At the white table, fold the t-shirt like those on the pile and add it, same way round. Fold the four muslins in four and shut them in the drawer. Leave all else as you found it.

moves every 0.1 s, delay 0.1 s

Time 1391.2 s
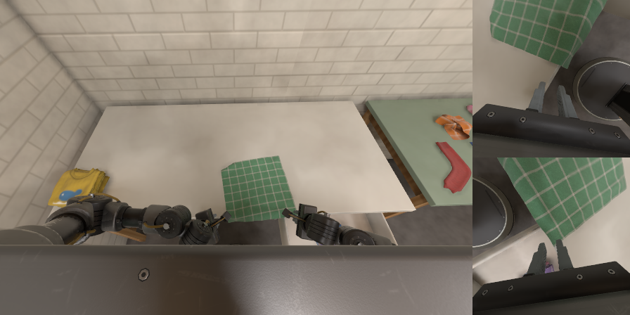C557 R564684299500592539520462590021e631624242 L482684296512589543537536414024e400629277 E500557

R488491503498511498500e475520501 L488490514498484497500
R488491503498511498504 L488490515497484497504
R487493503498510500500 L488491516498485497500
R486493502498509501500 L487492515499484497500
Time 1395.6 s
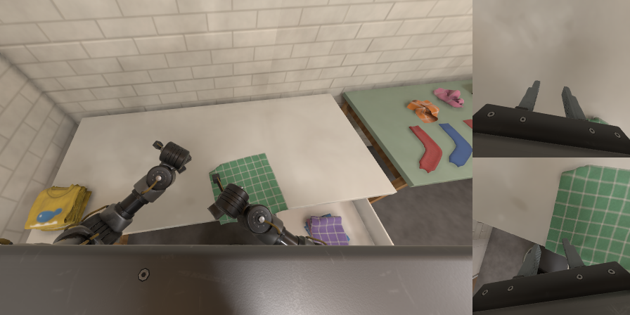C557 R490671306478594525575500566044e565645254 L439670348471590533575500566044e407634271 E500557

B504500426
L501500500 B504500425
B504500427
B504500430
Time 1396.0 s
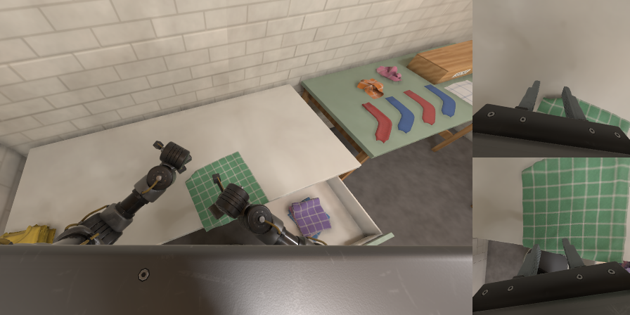C557 R490671306478594525575500566044e564645254 L439671348471590533575500566044e407634271 E500557

B504500435
B504500444
B503500455
B502500467
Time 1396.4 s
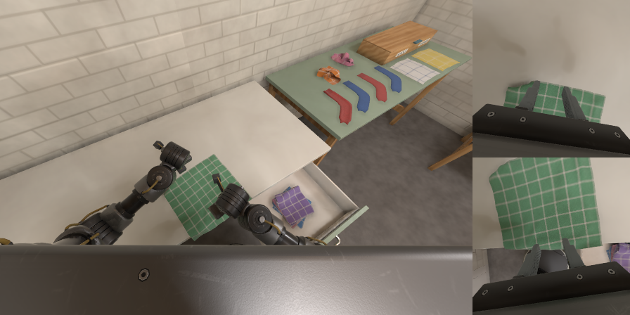C557 R490671306477594525575500566044e564645254 L439671348471590533575500566044e407634271 E500557

R499500499 L498500499 B501500481
hold
L498500499
R499500500
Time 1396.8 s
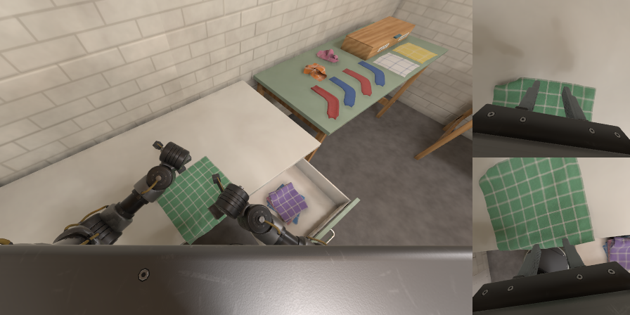C557 R489671306478594525575500566044e564645254 L439671348471590533575500566044e407634271 E500557

hold
hold
hold
hold
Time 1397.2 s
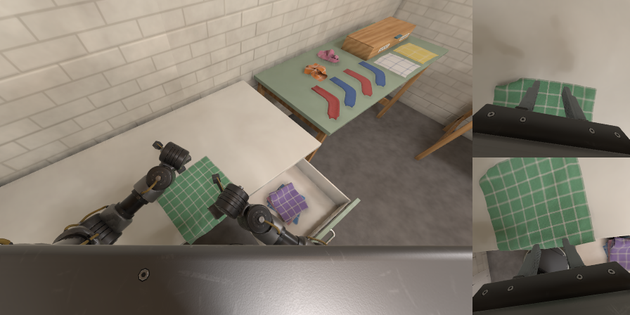C557 R489671306478594525575500566044e564645254 L439671348471590533575500566044e406634271 E500557

R498503499 L500503500
R496507497499500499500 L500507501499499499500
R494511496 L500512501
R492514496499500499500 L500515501499499499500
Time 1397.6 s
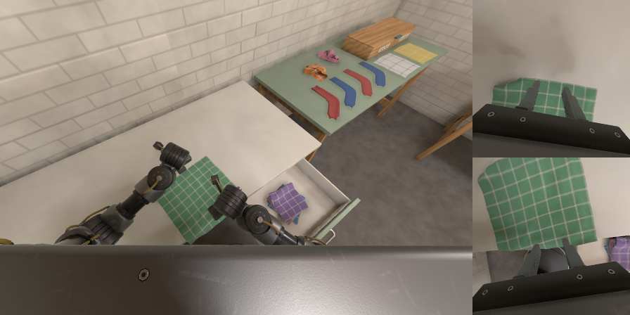C557 R488673305478595524575500566044e564645254 L439673349472590532575500566044e408635271 E500557

R491516496498501498500 L500518501499499499500
R491517495498501498500 L500518502498499498500
R491519495498500499500 L500519502498499498500
R493519496498500499500 L499519501499499499497
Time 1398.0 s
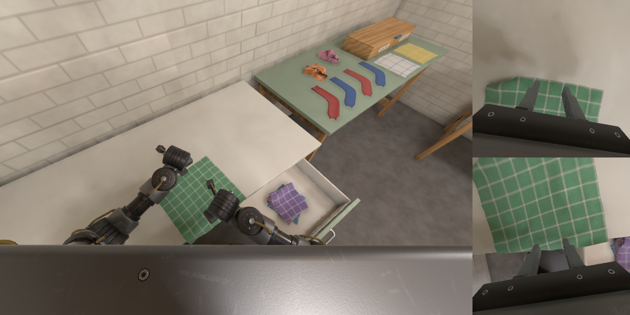C557 R484681303481596522576500565044e562644256 L439681349473592529574500567044e413637268 E500557

R494519497498501498500 L500519501499499499500
R496519497498501498500 L500518501499499499500
R496518498 L500518501499499499500
R497517499 L500516501
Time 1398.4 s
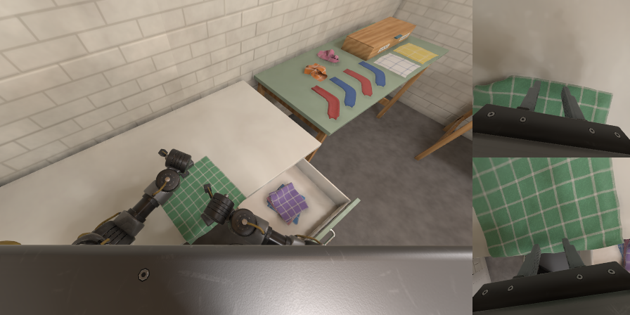C557 R482689302484597520576500565044e560644255 L439689350474593527573500569041e416639267 E500557

R498514500 L500513501
R499510500 L500509500
R500505499 L500505499
hold
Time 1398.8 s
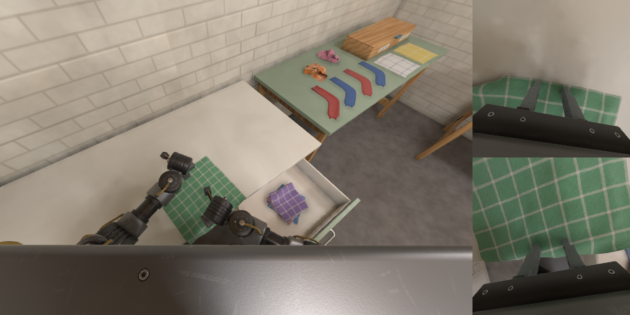C557 R481693302483597520576500565044e560644255 L438693350474593527573500569041e418640266 E500557

R500500500500500500497 L500500500
R500500500
hold
R500500500500500500496
hold
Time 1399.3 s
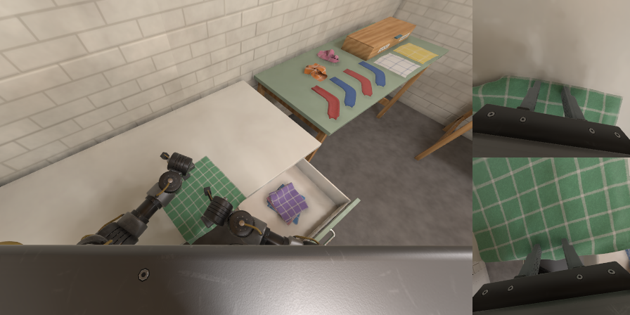C557 R481693302483597520576500565039e560644255 L438693350474593527573500569041e418640266 E500557

R500500500500500500503
hold
hold
hold
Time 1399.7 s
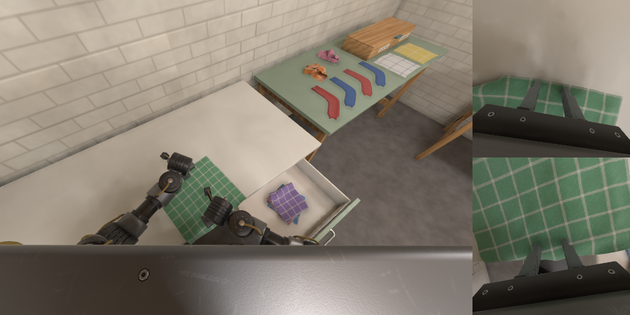C557 R481694302483597520576500565042e560644255 L438693350474593527573500569041e418640266 E500557

R500502500 L500502500
R500503500 L499503501
R500503500 L499503501
L499504501
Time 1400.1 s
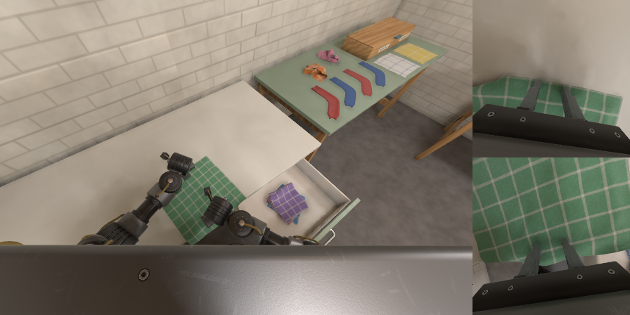C557 R481694303483597520576500565042e559644256 L438694350474593527573500569041e418640266 E500557

R500504501
R500504501500500500494 L499504501500500500495
R500503500
hold
